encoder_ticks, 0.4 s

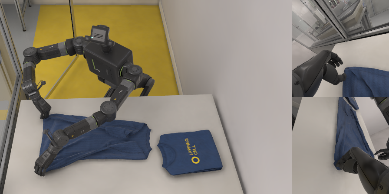R joints 87 45 -76 95 101 -68 -52, 524 -138 816, 15 -6 -99, -8 99 -7, 0, tips 13 51 123, 21 47 125, 2 47 125, -13 47 122, -28 48 109. L joints 98 11 -86 33 70 -44 21, 813 144 855, 18 -2 -98, -98 12 -19, 33, tips 15 -23 124, 21 -70 125, 4 -70 125, -12 -71 122, -28 -73 109. Torso joints 172. Base. Camera 1249 968 2465, -57 -31 -76, -55 83 8
3043,2562,1185,3131,3197,1277,1456,0,13,51,123,21,47,125,2,47,125,-13,47,122,-28,48,109,3161,2177,1075,2423,2842,1544,2291,33,15,-23,124,21,-70,125,4,-70,125,-12,-71,122,-28,-73,109,172,0,0,2048

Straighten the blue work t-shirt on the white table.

3040,2562,1184,3130,3195,1278,1454,0,19,79,107,19,29,115,5,37,120,-13,48,122,-28,48,109,3150,2155,1080,2383,2844,1558,2277,32,15,-23,124,21,-70,125,4,-70,125,-12,-71,122,-28,-73,109,172,0,0,2048
